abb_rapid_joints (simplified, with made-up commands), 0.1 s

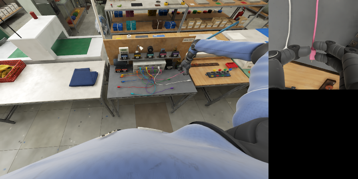R joints 81 53 -108 70 -65 -4 92, 816 -628 64, 2 -12 -99, 96 29 -2, 5, tips 0 -16 158, 15 8 160, -15 14 160. Torso joints 878. Base. Camera 126 -14 878, 52 -3 -85, -6 -100 -1
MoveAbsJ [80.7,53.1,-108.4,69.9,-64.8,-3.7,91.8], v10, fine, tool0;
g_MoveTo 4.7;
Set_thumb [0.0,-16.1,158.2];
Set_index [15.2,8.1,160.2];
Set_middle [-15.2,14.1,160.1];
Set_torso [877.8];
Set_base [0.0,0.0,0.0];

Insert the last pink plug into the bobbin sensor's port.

MoveAbsJ [83.0,53.7,-108.6,73.7,-66.2,-3.7,85.5], v300, fine, tool0;
g_MoveTo 0.0;
Set_thumb [0.0,-1.5,149.9];
Set_index [15.2,-3.6,152.8];
Set_middle [-15.2,1.5,153.3];
